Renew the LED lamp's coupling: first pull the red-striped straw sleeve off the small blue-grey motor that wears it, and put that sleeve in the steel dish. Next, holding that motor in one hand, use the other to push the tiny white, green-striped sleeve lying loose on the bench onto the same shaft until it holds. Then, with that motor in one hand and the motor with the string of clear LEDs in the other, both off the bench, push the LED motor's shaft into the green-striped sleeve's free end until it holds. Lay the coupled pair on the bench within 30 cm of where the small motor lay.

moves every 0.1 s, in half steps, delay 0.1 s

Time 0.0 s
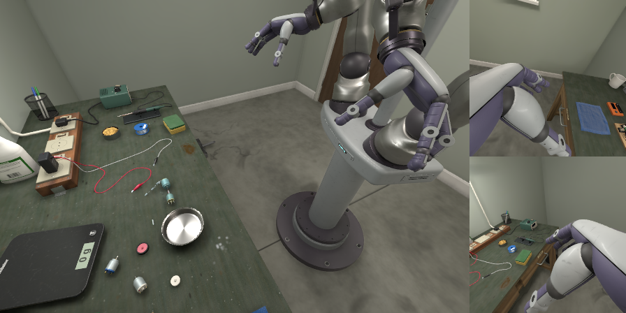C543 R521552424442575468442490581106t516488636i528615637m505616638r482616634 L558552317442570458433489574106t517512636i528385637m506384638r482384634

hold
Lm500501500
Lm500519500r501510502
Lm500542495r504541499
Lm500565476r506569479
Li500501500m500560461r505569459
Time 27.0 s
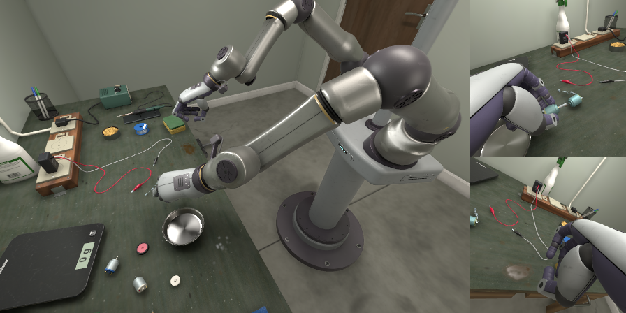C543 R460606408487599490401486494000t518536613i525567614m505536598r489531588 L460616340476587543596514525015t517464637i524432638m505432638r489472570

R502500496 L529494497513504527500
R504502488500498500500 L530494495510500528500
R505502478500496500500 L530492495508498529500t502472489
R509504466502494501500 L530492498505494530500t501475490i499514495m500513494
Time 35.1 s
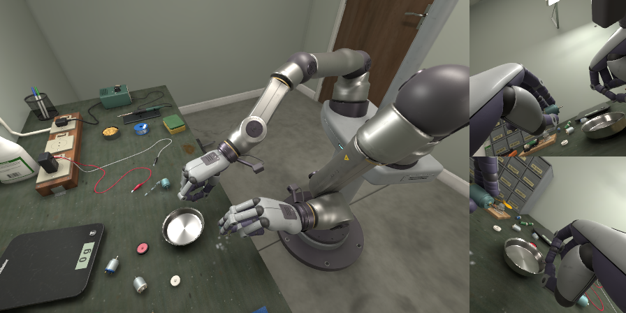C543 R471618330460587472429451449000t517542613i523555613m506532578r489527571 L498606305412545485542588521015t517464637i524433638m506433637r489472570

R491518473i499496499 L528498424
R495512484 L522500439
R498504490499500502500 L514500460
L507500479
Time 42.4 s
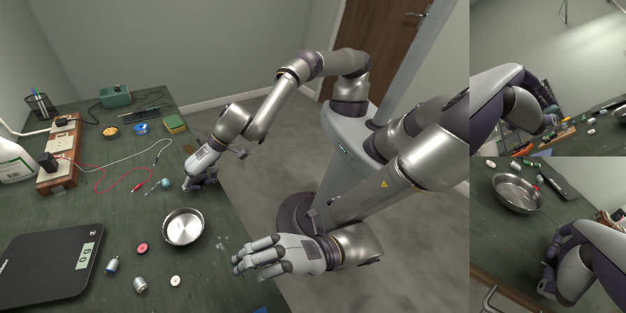C543 R474632355496600498412495454000t517535613i525567614m506536599r489530588 L503606288412545485542588521015t517464637i524433638m506433637r489472570

hold
R500502500
hold
hold
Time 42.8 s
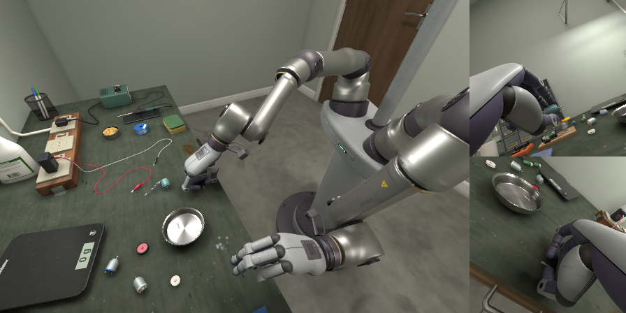C543 R474632355496600498412495454000t517535613i525567614m505536599r489530588 L504606288412545485542588521015t517464637i524433638m505433637r489472570

hold
Rt500501500i500499500
Rt500505500i500495500
hold
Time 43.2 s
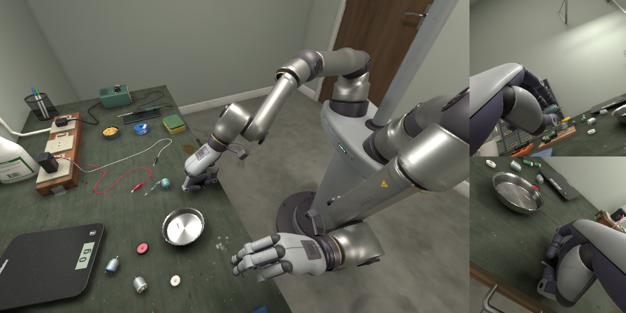C543 R474632355496600498412495454000t517536613i524567614m506536599r489530588 L504606288412545485542588521015t517464637i524433638m505433637r489472570

Ri500495500
Rt500502500i500495500
Ri500495500
Rt500502500i500495500
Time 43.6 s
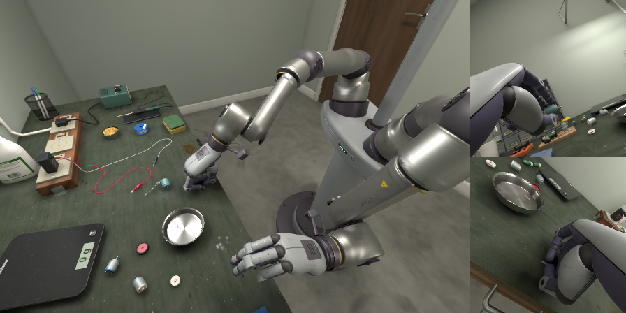C543 R474632355496600498412495454000t517540613i524560614m505536599r489530588 L504606288412545485542588521015t517464637i524433638m505433637r489472570

Rt500503500
R498502499t500504500
Rt500500499
R500502500t501501498i500498498m500499498r500500498
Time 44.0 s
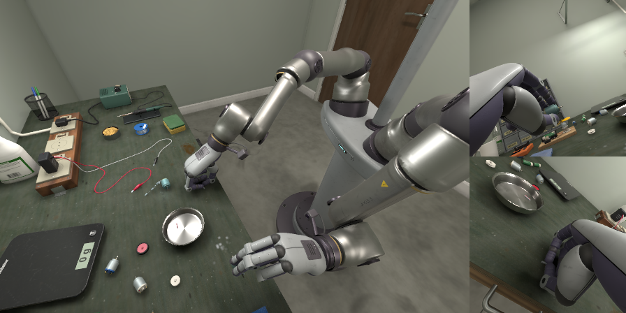C543 R473632355496600497412495454000t517542613i523556614m505536599r489530588 L504606288412545485542588521015t517464637i524433638m506433637r489472570

Ri500497498m500498495r500498495
Rt501503498m500498495
Rt500502499m500498495r500499495
Rm500498495r500499495
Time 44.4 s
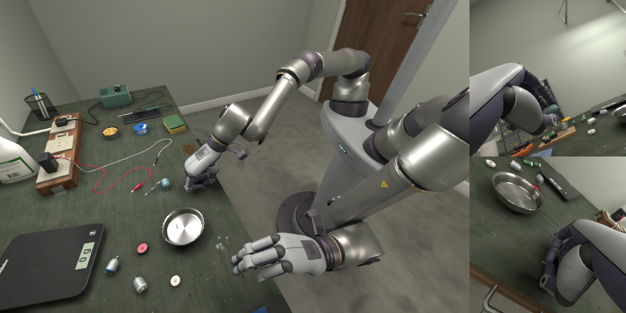C543 R473632355496600498412495454000t518542612i523555613m505535595r489529584 L504606288412545485542588521015t517464637i524433638m505433637r489472570

Rm500498495r500499495
Rm500498495r500499495
Rm500499495r500499495
R500500500t500504498i500496498r500500496 L501500503t500481493
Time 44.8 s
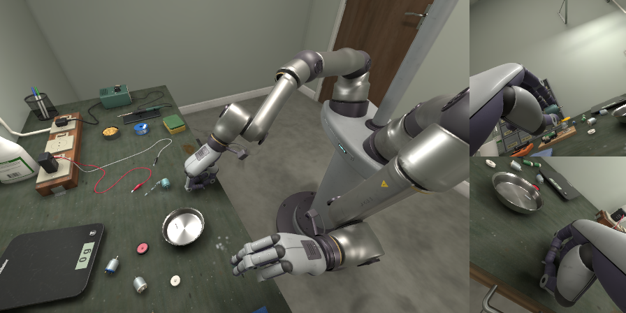C543 R473632355496600498412495454000t517542613i523555613m506532589r489528578 L504606288412545485542588521015t517464637i524433638m506433637r489472570

R500494500t501506497i500494497m500501497r500501498 L495500513t500481494
R500488500t501507496i500494496m500501499 L490500528t500482494i499510497m500508497
R500482500t501508495i500493495 L483500550t501482494
R500478500499500502500 L477500567
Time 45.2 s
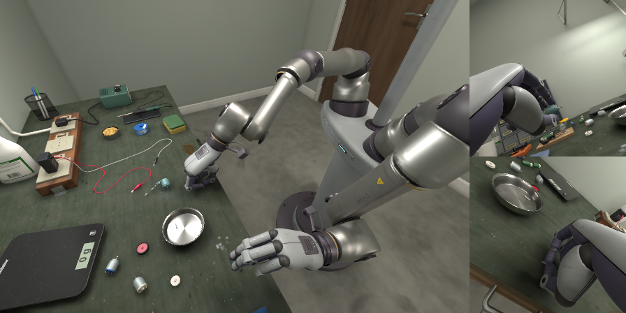C543 R473631355496600498412495454000t517542613i523555614m506532585r489528575 L502606291412545485542588521015t516465637i524433637m505433637r489472570

R500472500498502504500t501509495i499492495 L472500580
R500466500498504504500i499492494m500500499r500500499 L468502587
R500458500496506507500t501510494i499491493 L467500589
R500450500494508511500 L468500592
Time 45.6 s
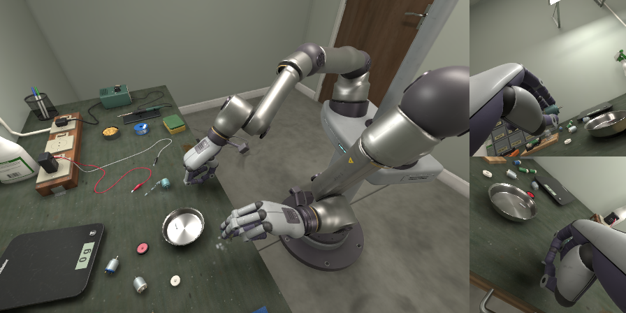C543 R473625355494600497411493455000t517542613i523555614m506533585r489528575 L497606307412545485542588521015t516464637i524433638m505432638r489472570

R502448501492508512500t501511493i499490492m500499498r500500498 L469500590
R503452499490508511500 L468500587
R504460497489506508500t502512493m500500497r500500498 L472498580
R504468493490502506500 L476500569
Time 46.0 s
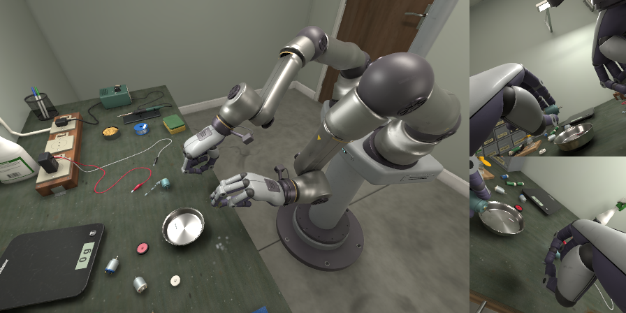C543 R473614355485599492409483461000t516542613i523555614m506532583r489528573 L490606327412545485542588521015t516464637i524433638m506432638r489472570

R506480489492502503500t503513492i499489491m500500498r500500499 L484500548
R506490488495502502500 L489500530
R505496491 L495500513
Rm500500498r500500499
